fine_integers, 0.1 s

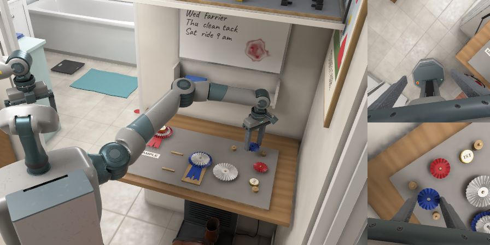R 72 -920 82, 1 -1 -100, 0 100 -1, 64. L 358 -55 329, 0 0 -100, 0 -100 0, 128. Base. Camera -825 42 1118, 68 -44 -58, -52 -85 3
7162,-92039,8180,34,31357,-107,6426,35835,-5464,32915,-31387,1,32,12800,0,0,0

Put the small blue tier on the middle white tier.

9870,-84782,8109,16,31412,59,6209,35818,-5451,32921,-31409,1,28,12800,5,-26,1
